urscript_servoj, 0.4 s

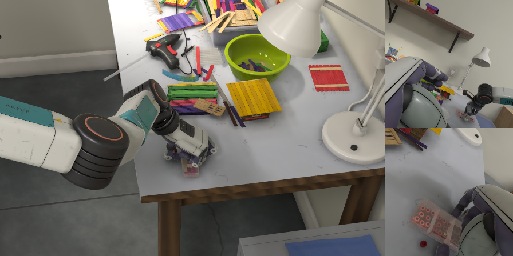R joints 52 47 -76 72 31 -67 98, 570 -400 -2, -2 3 -100, 55 -84 -4, 19, tips 16 19 106, 19 74 105, 7 33 80, -8 29 72, -18 31 63. L joints 16 60 -48 116 -6 19 118, 393 65 221, -12 -96 -26, -92 20 -33, 93, tips 15 10 122, 21 -103 119, 4 -105 123, -13 -106 119, -28 -102 98. Torso joints 434. Camera -284 -943 1097, 60 38 -70, 57 -82 4
servoj([0.9133, 0.8167, -1.3278, 1.2492, 0.5382, -1.1651, 1.7121]) # right
rq_move(202) # right
set_thumb([0.016, 0.019, 0.106]) # right
set_index([0.019, 0.074, 0.105]) # right
set_middle([0.007, 0.033, 0.080]) # right
set_ring([-0.008, 0.029, 0.072]) # right
set_little([-0.018, 0.031, 0.063]) # right
servoj([0.2767, 1.0387, -0.8364, 2.0197, -0.1055, 0.3401, 2.0648]) # left
rq_move(0) # left
set_thumb([0.015, 0.010, 0.122]) # left
set_index([0.021, -0.103, 0.119]) # left
set_middle([0.004, -0.105, 0.123]) # left
set_ring([-0.013, -0.106, 0.119]) # left
set_little([-0.028, -0.102, 0.098]) # left
set_torso([0.434])

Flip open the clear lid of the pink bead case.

servoj([0.9154, 0.8184, -1.3266, 1.2533, 0.5395, -1.1691, 1.7108]) # right
rq_move(199) # right
set_index([0.017, 0.075, 0.105]) # right
set_middle([0.007, 0.036, 0.086]) # right
set_ring([-0.009, 0.030, 0.077]) # right
set_little([-0.018, 0.032, 0.070]) # right
